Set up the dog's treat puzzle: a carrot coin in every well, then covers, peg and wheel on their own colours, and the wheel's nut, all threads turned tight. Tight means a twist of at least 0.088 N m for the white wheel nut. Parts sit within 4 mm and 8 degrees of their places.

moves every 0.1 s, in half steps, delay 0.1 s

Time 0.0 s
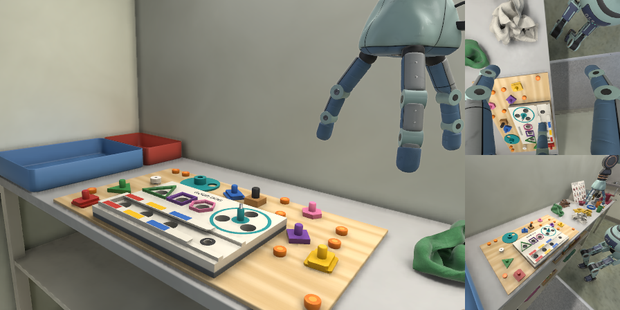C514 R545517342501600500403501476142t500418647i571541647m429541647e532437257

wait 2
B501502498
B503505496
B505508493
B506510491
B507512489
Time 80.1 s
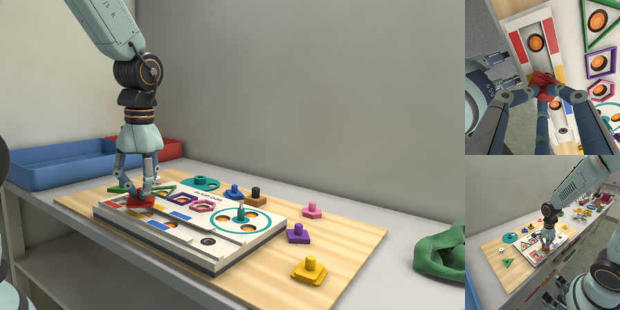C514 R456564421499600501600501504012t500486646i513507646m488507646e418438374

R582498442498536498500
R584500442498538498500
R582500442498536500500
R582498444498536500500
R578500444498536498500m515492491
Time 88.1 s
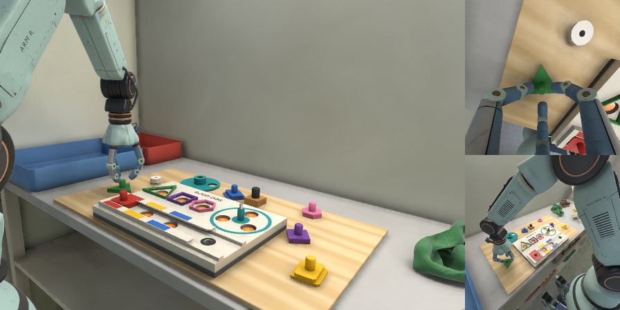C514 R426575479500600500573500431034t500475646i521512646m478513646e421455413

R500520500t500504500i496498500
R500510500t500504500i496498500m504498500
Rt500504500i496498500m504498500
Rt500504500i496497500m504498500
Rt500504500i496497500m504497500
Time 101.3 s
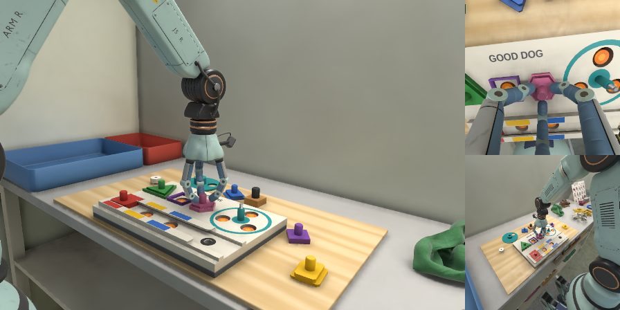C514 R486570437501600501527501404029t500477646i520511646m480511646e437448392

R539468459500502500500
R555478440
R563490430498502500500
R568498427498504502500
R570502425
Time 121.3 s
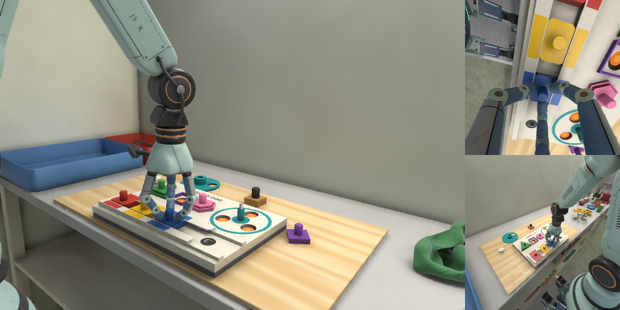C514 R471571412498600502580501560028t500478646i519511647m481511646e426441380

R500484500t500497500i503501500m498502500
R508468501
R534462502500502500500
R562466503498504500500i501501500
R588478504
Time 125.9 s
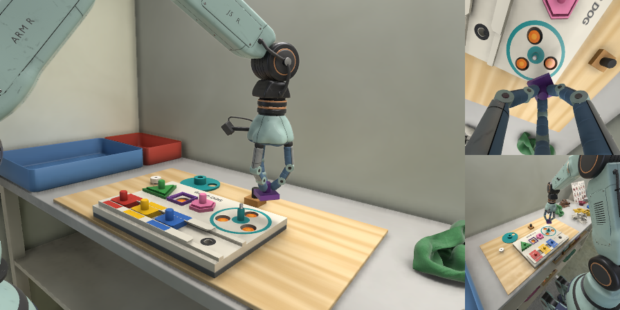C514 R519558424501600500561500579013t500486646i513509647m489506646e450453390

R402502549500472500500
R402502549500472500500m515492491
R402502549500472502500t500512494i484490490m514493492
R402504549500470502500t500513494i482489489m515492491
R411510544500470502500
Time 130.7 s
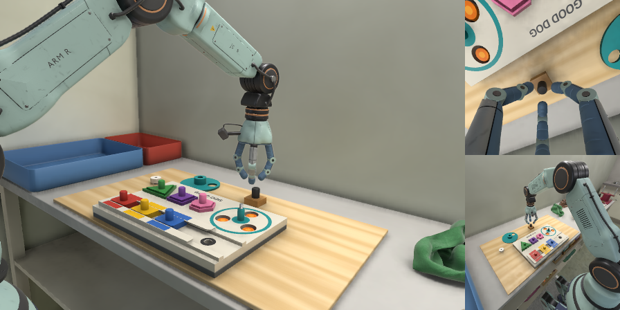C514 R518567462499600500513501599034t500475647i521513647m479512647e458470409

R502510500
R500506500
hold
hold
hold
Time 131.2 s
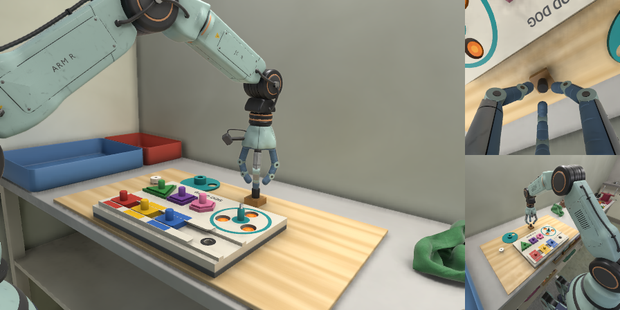C514 R520570463500600500515500599034t500475647i521513647m479512647e459472410

R500512500
R500524500t500505500i496497500m504498500
R500526500
R500520502t500505500i496497500m504497500
R498512500t500505500i495497500m504497500
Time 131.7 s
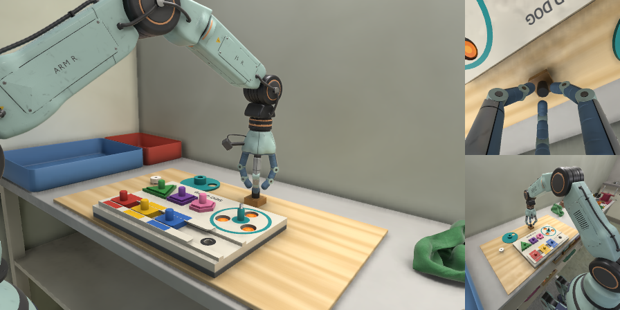C514 R520574463500600500515500599028t500479647i519511647m481511647e460474411

Rt500505500i495498500m504497500
R500500500t500505500i495498500m504498500
Rt500501499i498499499m501500499
Rt500513493i484490490m516491490
Rt500524485i470482477m530483477
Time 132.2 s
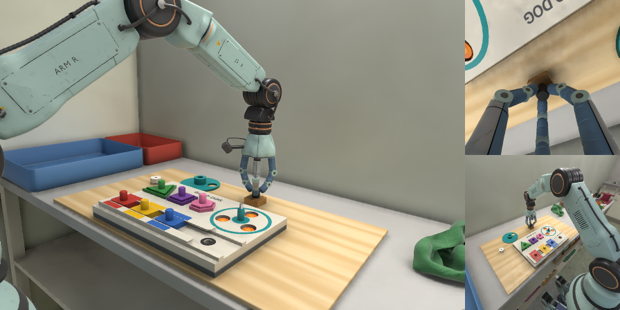C514 R520575463500600500515500599019t500483647i515509648m484509647e460474411

Rt500531479i463478466m537479467
hold
R500496500
R500482500
R500464498
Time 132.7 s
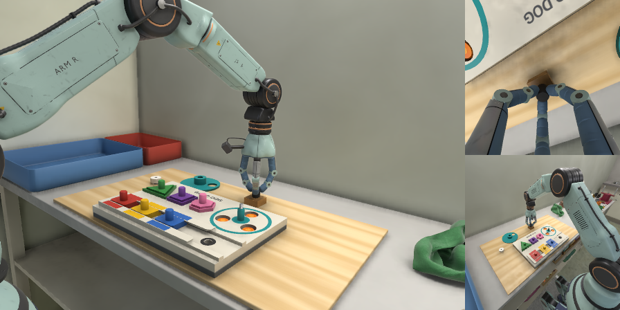C514 R520575463500600500515500599015t500485645i513508646m486508645e460474411

R495444488
R488434473
R478442446
R468458419
R463476405
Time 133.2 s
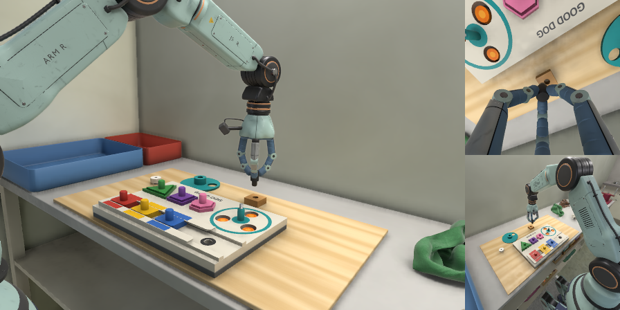C514 R517561457500600500514500599015t500485645i513508646m486508645e455465405

R461490403500500500500
R461496403
R459498401
R459498399
R459498401
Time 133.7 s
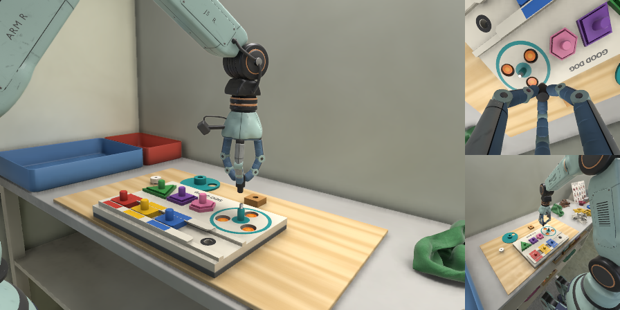C514 R505558427500600501514499599015t500485645i513508646m486508645e440448388

R461498403
R461502403
R464510411
R470522424
R478534446
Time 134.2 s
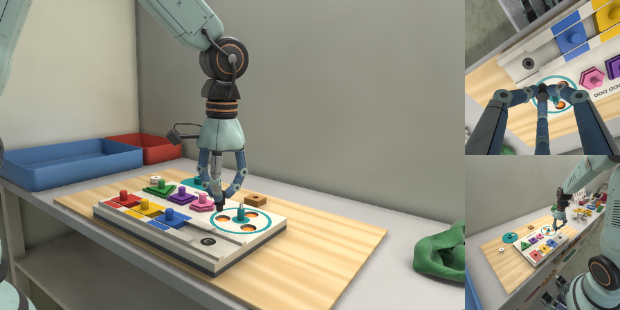C514 R496558404500600501514499599015t500485645i513508646m486508645e431442379

R487542465
R495536484
R498524494
R500512500
R500506502
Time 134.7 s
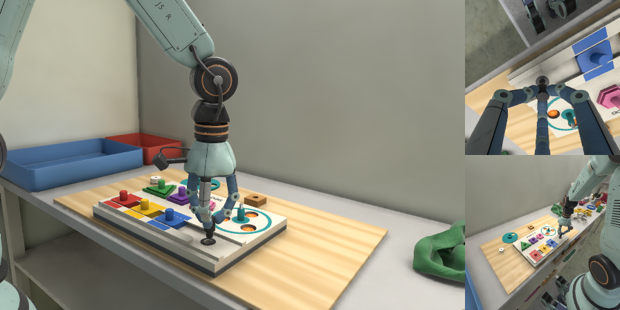C514 R492567395500600500514500599015t500485645i513508646m486508645e433442379

hold
R500500500
hold
hold
R500506500
R500510498500502498500
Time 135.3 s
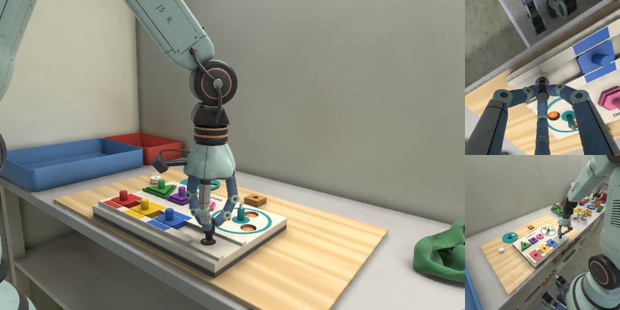C514 R492568395500600500514500599015t500485645i513508646m486508645e433443379

R500510498
R500508500500500500500
R500508500
R500512500
R500516500
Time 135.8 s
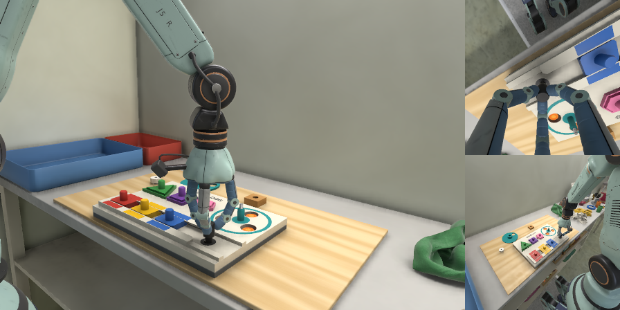C514 R492570395500600500515500599015t500486645i513508645m486508645e434443380

R502516500
R502514500
R502514500
hold
R500508500
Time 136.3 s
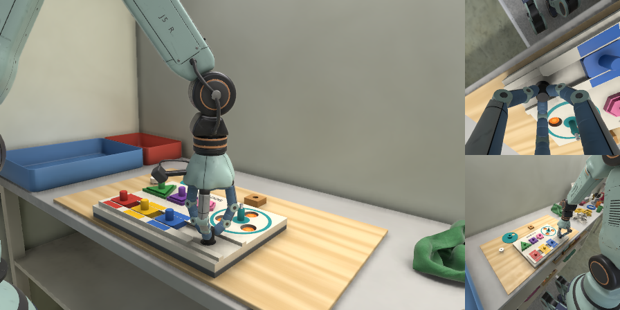C514 R492572395500600500515500599015t500486645i513508645m486508645e436444380

hold
R502506500
R502506500
R502510500
R502514500
R502516500
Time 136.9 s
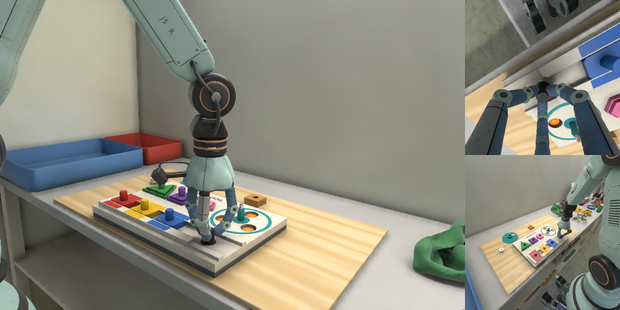C514 R492573395500600500515500599015t500485645i513508645m486508645e437444381

R502518500
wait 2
R502512500t500527483i466480472m534480473
R502508500t500523487i471483479m529483479
R502504500t500520489i475485482m525485483
R502500500t500517491i477487485m523487486
R502498500t500516492i479488487m521488487
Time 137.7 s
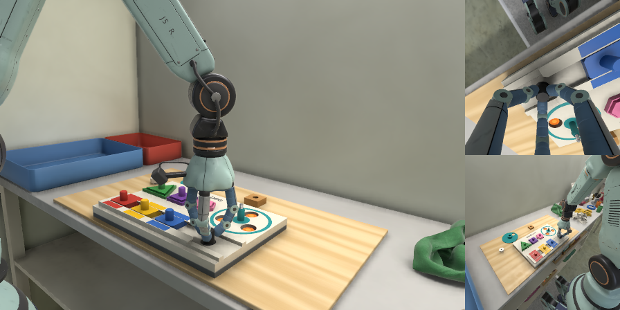C514 R492573395500600500515500599015t500485645i513508646m486508645e437444381

Rt500515492i481489488m520489488
Rt500514493i482489489m519490489
Ri482490489m518490490
Rt500513494i483490490
Rm517490490
Rt500510495i487493493m513493493
Rt500504498i495498498m505498498
Rt500499500i501501500m499501500
Rt500497500i503501500m497502500
Rt500496500i503502500m497502500
hold
Ri502501500
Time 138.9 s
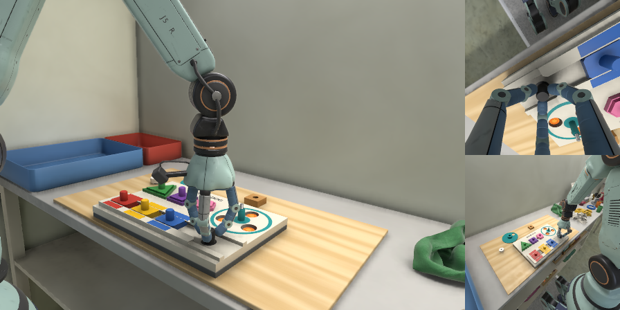C514 R492573395500600500515500599022t500481646i516509646m483510646e436444380

Rt500498500i502501500
Rm499500500
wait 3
R500482502t500489500i510506500m491506500
R497466508
R494462532500498500500m492505500
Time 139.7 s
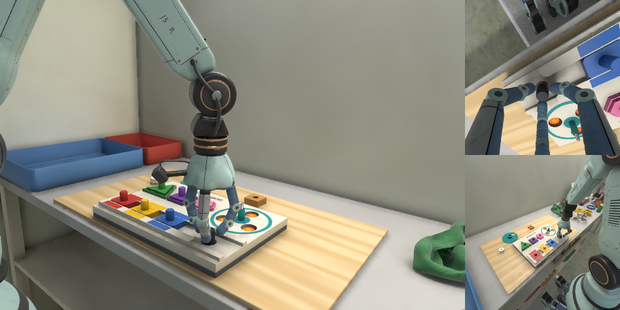C514 R492571395500600500515500599032t500476646i521512646m479512646e435444380

R491468562
R490480587500498500500
R487492599
R486498605500498502500
R486500605502496502500
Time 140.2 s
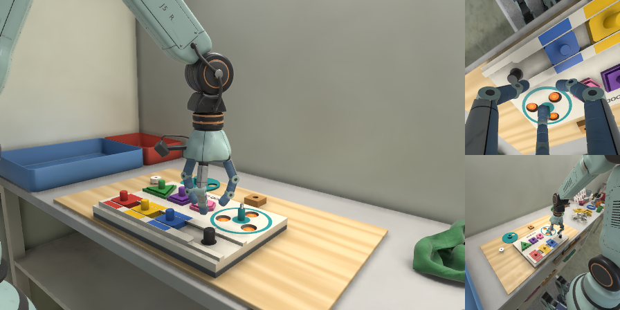C514 R490564413501600500514500599050t500467646i529517646m471517646e432443382

R486502605
R486502605502498500500
R488502607
R488500607502498500500
R486500605
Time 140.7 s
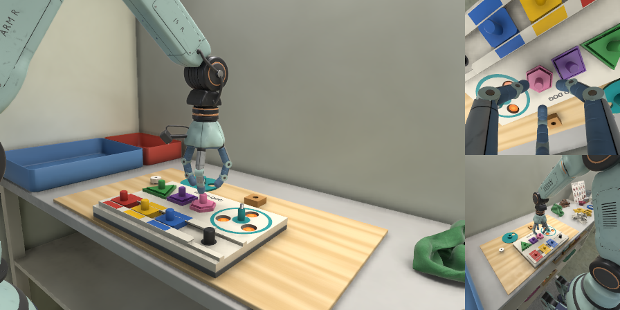C514 R487564442500600499511501599050t500467646i529517646m471517646e437448393

R486502605502498500500
R486502605502496500500
R486502607
R486502605500498500500
R488502603500498500500
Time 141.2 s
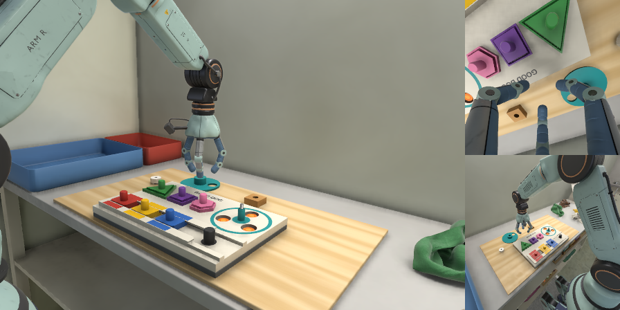C514 R483565471500600500509500600050t500467646i529517646m471517646e440458408

R489510595502498500500
R490520583502498500500
R491532562502498500500
R495538542502498500500
R499532520
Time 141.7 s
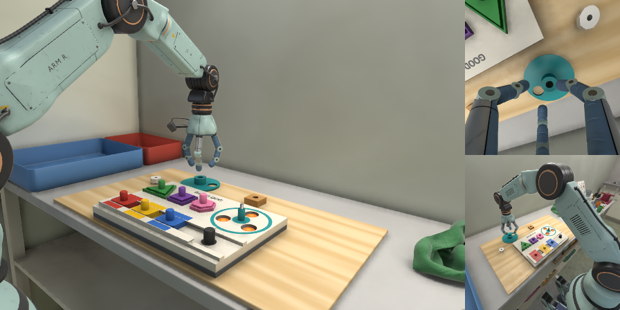C514 R480569494500600499507501600050t500467646i529517646m471517646e442472424

R500522506502498500500
R500512500
R500506500
hold
hold
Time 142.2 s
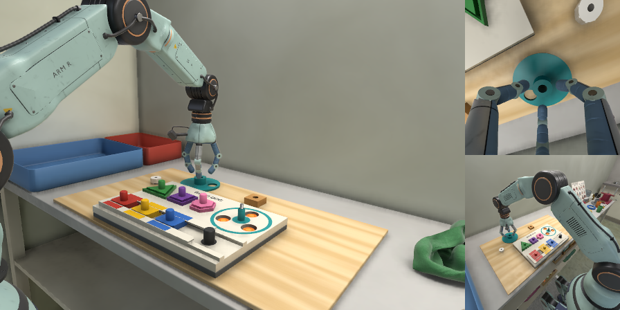C514 R480574497500600500506500600050t500467646i529517646m471517646e443476426

hold
R500512500
R500524500t500504500i496498500m504498500
R500526500
R500520500t500504500i496498500m504498500
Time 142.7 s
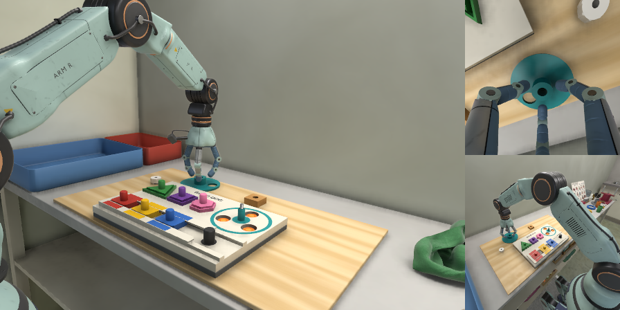C514 R480578497500600500506500600047t500469646i527516646m473516646e444477427

R500512500t500504500i496498500m504498500
Rt500504500i496498500m504498500
Rt500504500i496498500m504498500
Rt500504500i496497500m504497500
Rt500499500i500499500m504497500
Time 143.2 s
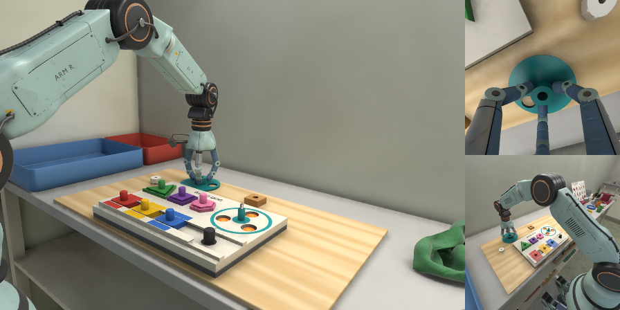C514 R480580497500600500506500600034t500475647i522513647m479512647e444478428

Rt500501500i499499500m501499500
Rt500507497i491495496m508495496
Rt500513495i484491493m513493493
R500498500m513492493
R500482498
R502464494
R510448477m513493494
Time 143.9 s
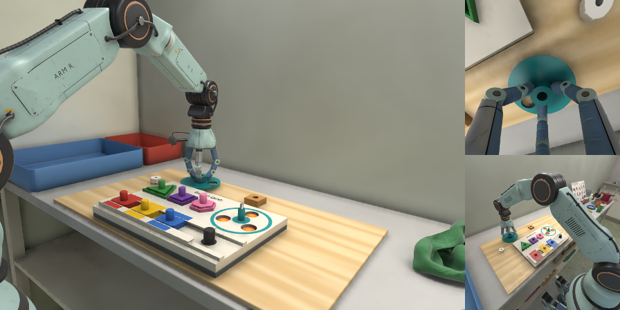C514 R480577497500600500506500600031t500476646i521512646m480511646e444477427

R517442455500502500500i485492493m514492493
R525448428t500513495i483491492m516491492
R533464410t500515494i482489491m518490491
R537478402i481489490m519490490
R540484399
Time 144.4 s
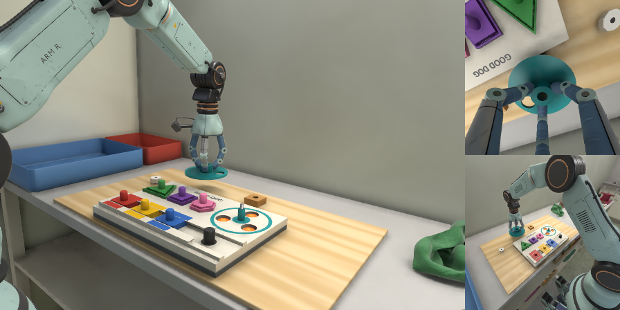C514 R487565477500600501507499600031t500477646i520512646m480511646e443462412

R538486398498502500500m519489490
R538486398
R537486400
R537486400
R538486398
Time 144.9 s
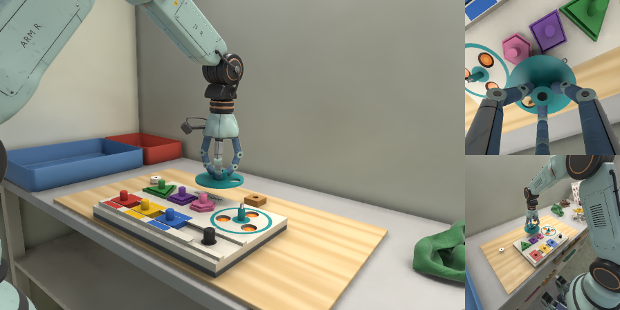C514 R496561452500600501508499600031t500477646i520512646m480511646e443454401

R537486400498502500500
R535488406
R532494414
R527502430500502500500
R522508443
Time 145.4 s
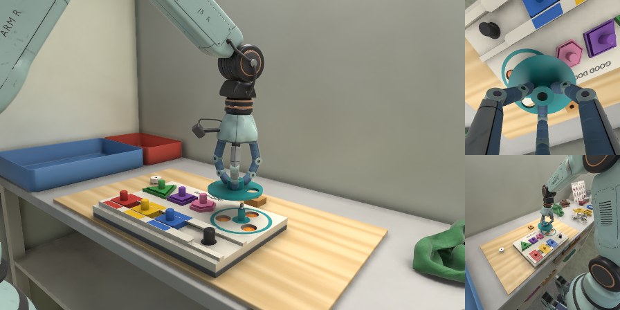C514 R506559427500600500509500600031t500477646i520512646m480511646e442449390

R512514467
R505516486
R502512496
R500506500
hold
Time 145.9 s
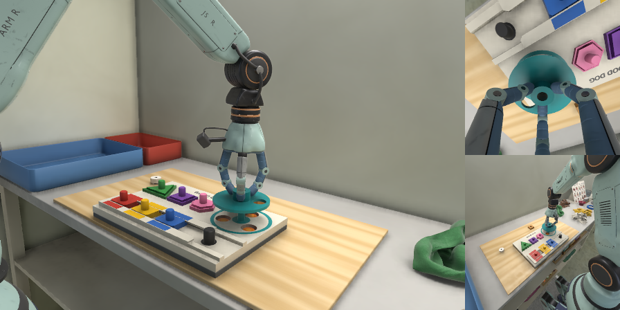C514 R508562420500600500509500600031t500477646i520512646m480511646e444449388

hold
hold
R502510500
R502520502498500500500
R502526502
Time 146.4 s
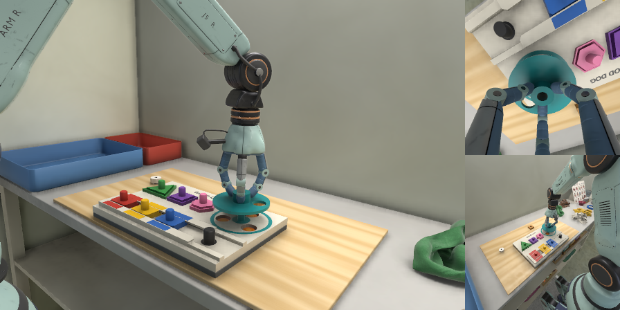C514 R508564421500600500509500600031t500477646i520512646m480511646e444450388

R500526500
R500526498
R500524500
R500522500
R500518500
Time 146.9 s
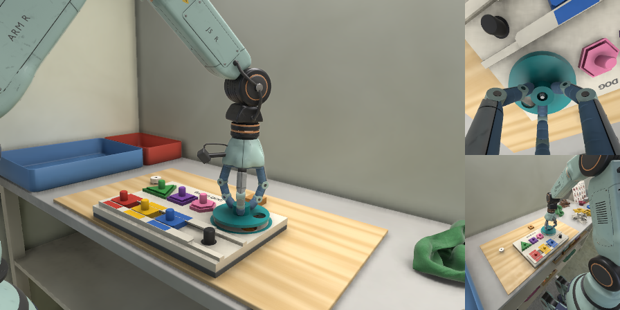C514 R508571421500600499509501600031t500477646i520512646m480511646e448452390

R500510500
hold
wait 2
R500500500t500508497i490495496m510494496
Rt500501500i499500500m501500500
Rt500498500i502501500m498501500
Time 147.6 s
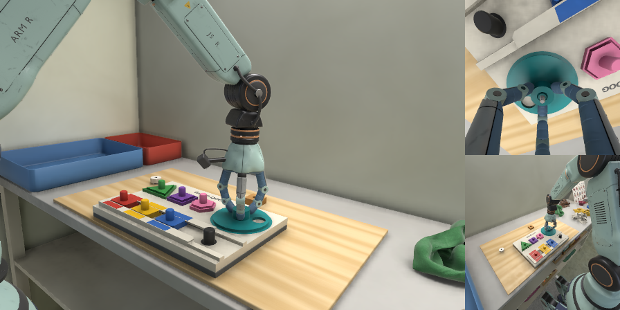C514 R508573421500600499509501600031t500476646i521512646m480512646e449453391

Rt500496500i503502500m497502500
Rt500496500i503502500m497502500
Rm498501500
Ri502501500m497501500
Rt500499500m498501500
Rt500499500i501500500m498501500
Rt500499500i501500500
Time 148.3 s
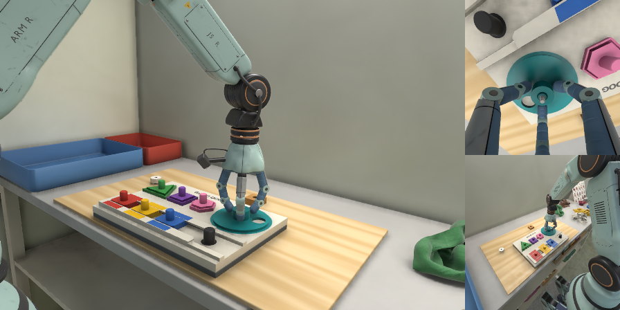C514 R508572421500600500509501600043t500471646i525515647m475515647e449453391

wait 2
R500484500t500497500i502501500m498501500
R498468504500498500500
R482458521500496500500t500498500
R465460542500494500500
R449474560500492500500
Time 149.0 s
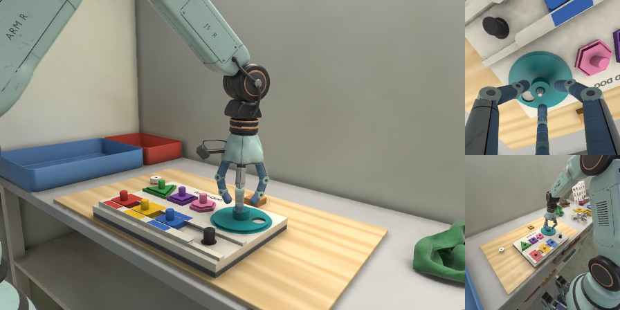C514 R507567423500600500508500600048t500468646i527516647m472516647e446451390

R438490574500492500500
R434500579500492502500
R434504579502492502500
R434508581502494500500
R434508581502494500500
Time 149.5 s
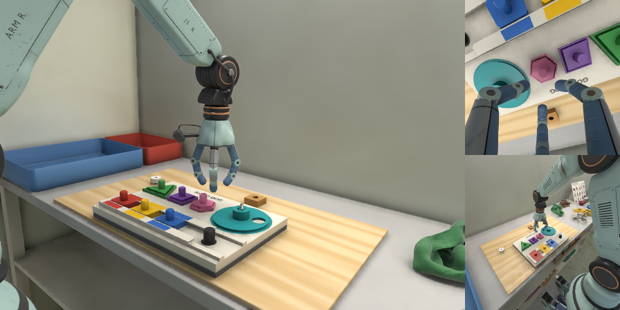C514 R491564442500600499501501600048t500468646i528516647m472516647e439450394

R434506581500492500500
R434506579500492502500
R434508579502492502500
R434508579502492500500
R434506579502494500500
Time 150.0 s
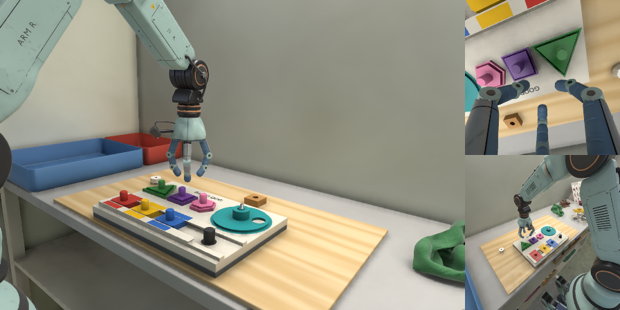C514 R473566464500600499494501600048t500468646i528516647m472516647e435453403

R436506582502494500500
R436508580500492502500
R436508578500492502500
R440512574502492500500
R447518564502492500500
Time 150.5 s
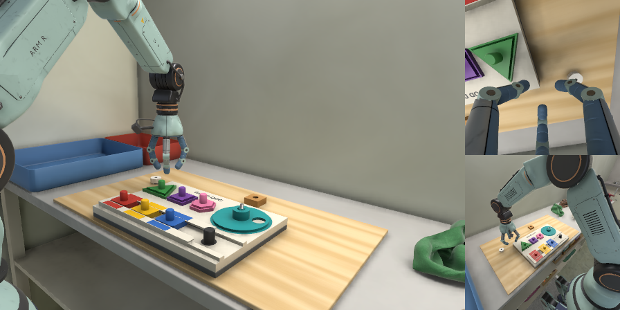C514 R455568486500600499487501599048t500468646i528516647m472516647e431459416

R460526547502492500500
R471532534502494500500
R485528519502496500500
R495522508500496500500
R500512500
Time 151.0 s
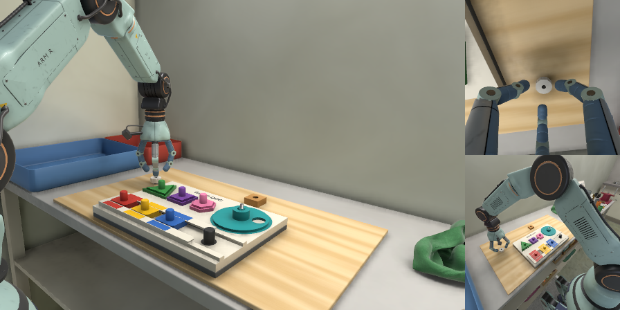C514 R445575498501600500481500598048t500468646i528516647m472516647e429467425

hold
R502500500
R502500500
hold
hold
R500512500
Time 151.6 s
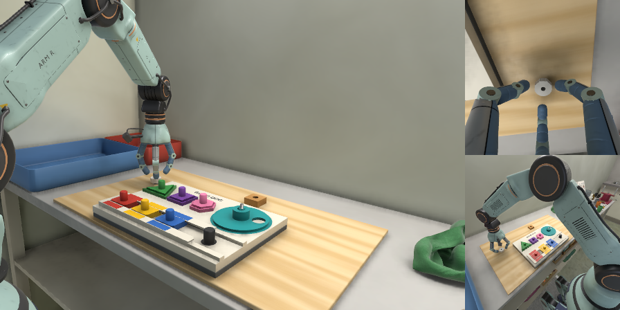C514 R446576498500600500480500598048t500468646i528516647m472516647e429468425

R498526502t500505500i495497500m504498500
R498528502
R500520500t500505500m504498500
R500512500t500505500i495497500m504497500
R500504500t500505500i495497500m504497500
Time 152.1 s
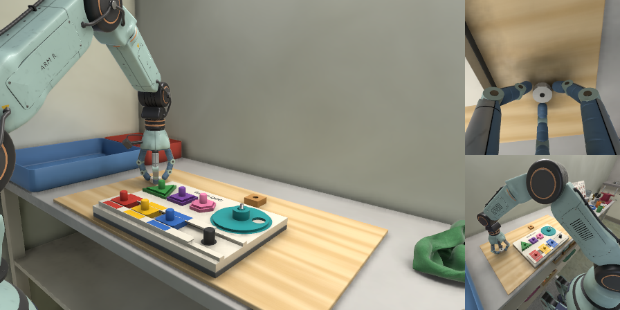C514 R445581498500600500480500598039t500472646i523513647m476514647e429470427

Rt500505500i495497500m504498500
Rt500505500i495497500m505498500
Rt500499500i499499500m505498500
Rt500501500i498499499m501500500
Rt500506498i493495497m505497498
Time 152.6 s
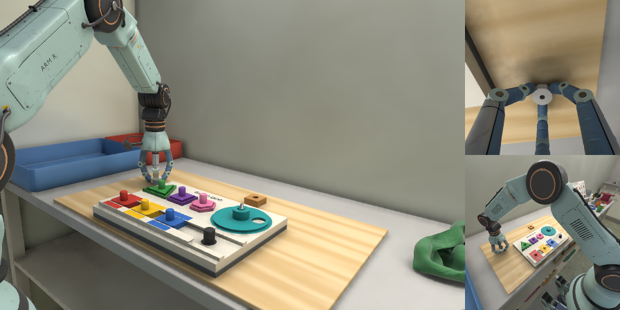C514 R445582498500600500480500598029t500477647i519511648m481511647e429470428

Rt500511496i487493494m510494495
R500498500t500512495i484491492m514492493
R502484498500494500500m514492493
R504468494500486500500t500509496i488492494m512494494
R518456479500476500500t500507497i491493495m509495495
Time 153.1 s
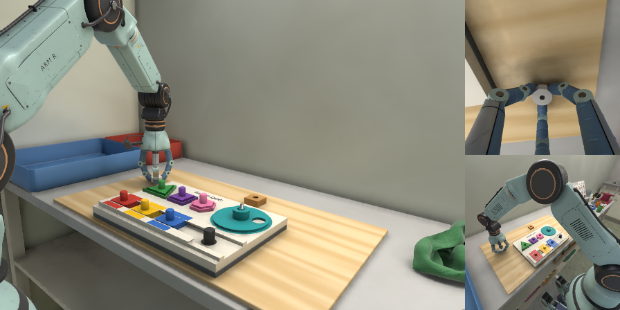C514 R445580498501600500478500598026t500479646i517511647m481510647e429469427

R531452460500468502500
R546460441500466502500t500508497m509495496
R557472430500466500500
R564482422500464500500
R564488422500464500500t500510496i488492494m511494495
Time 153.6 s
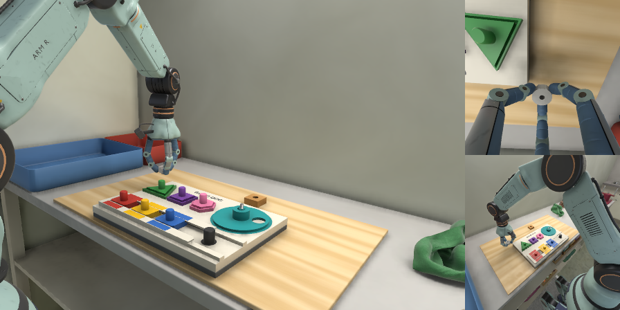C514 R455570486500600500452500588026t500478647i518510647m481510646e432460416

R564490422500464498500t500511495i487491493m513493494
R564490422498464498500i486491493
R564490422498464500500
R562490422498464500500
R564490422500464500500
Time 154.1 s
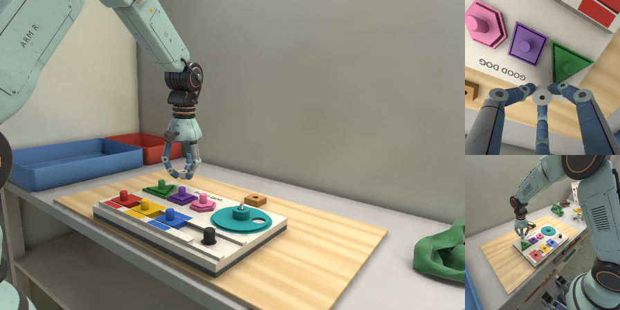C514 R473567465500600501426499567026t500479646i517510647m481510646e436453404

R564490422500464500500
R564490422498464498500
R564490422498464498500
R564488422500464498500
R564490424500464500500
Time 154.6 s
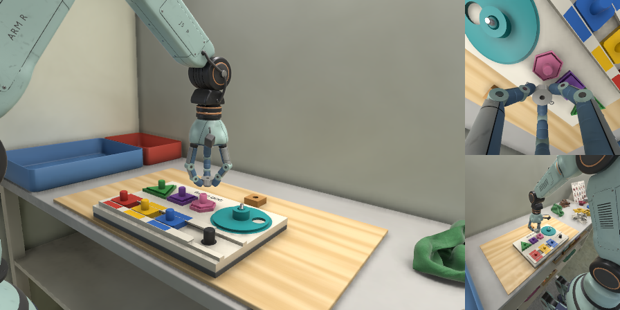C514 R490564443500600500408500539026t500479646i517511647m481510646e439450394

R560492426498462500500
R555494434498464498500
R546496445500464498500
R535502458500466498500
R522508474498472500500t500507497i491493495m509495496
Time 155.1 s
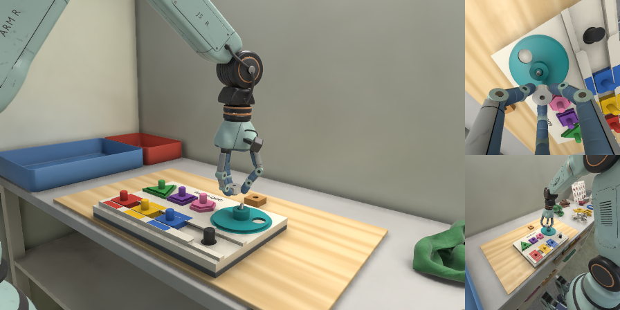C514 R505562425500600501400500506026t500479646i517511647m481510646e443449389

R511512487498480500500
R504508494t500508497
R500504498
hold
hold
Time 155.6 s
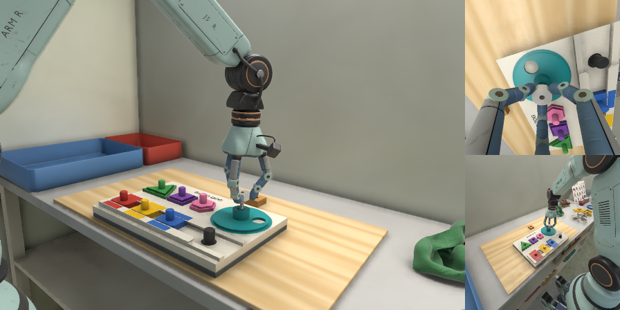C514 R508564420500600500400500490026t500478646i518510647m481510646e445450389

R500500502
hold
R500502500
R500506500500500498500
R500512500
R500512500
R500510500
